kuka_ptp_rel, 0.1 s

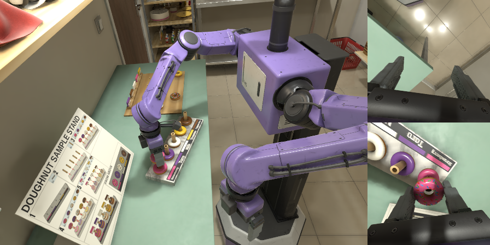R joints 108 -13 61 56 -30 -89 74, 523 113 103, 0 -1 -100, -20 98 0, 56. L joints 31 125 146 127 89 89 -172, 334 440 171, 0 0 -100, -34 94 0, 94. Torso joints 779. Base. Camera 472 741 780, -7 -76 -65, -98 18 -10

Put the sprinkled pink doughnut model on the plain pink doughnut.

R: PTP_REL {A1 -0.46, A2 -0.07, A3 -0.44, A4 0.08, A5 -0.42, A6 0.76, A7 -0.25}
R: GRIP(46.2)
L: PTP_REL {A1 0.06, A2 0.04, A3 -0.07, A4 0.02, A5 0.02, A6 -0.03, A7 -0.03}
